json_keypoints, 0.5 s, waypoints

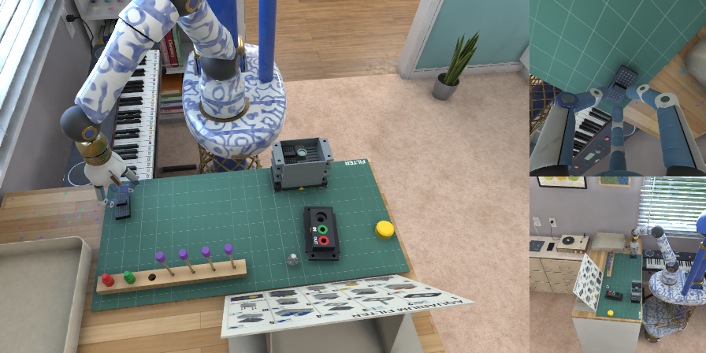R 394 -287 77, 0 0 -100, 10 -99 0, 30, tips 0 -23 146, 20 11 146, -20 11 147. Base. Camera 959 6 873, -59 9 -81, 12 99 2
{"arm": {"points": [393.6, -287.0, 197.0, 391.0, -262.7, 76.9, 396.2, -312.0, 77.0], "thumb": [0.0, -22.9, 146.5], "index": [19.9, 11.3, 146.3], "middle": [-19.7, 11.2, 146.7]}, "base": [0.0, 0.0, 0.000]}

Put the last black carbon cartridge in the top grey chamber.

{"arm": {"points": [390.8, -286.9, 158.7, 389.0, -261.8, 38.7, 394.3, -311.7, 38.7], "thumb": [0.0, -22.6, 146.2], "index": [20.0, 11.3, 146.2], "middle": [-19.7, 11.1, 146.6]}, "base": [-0.1, 0.2, 0.000]}
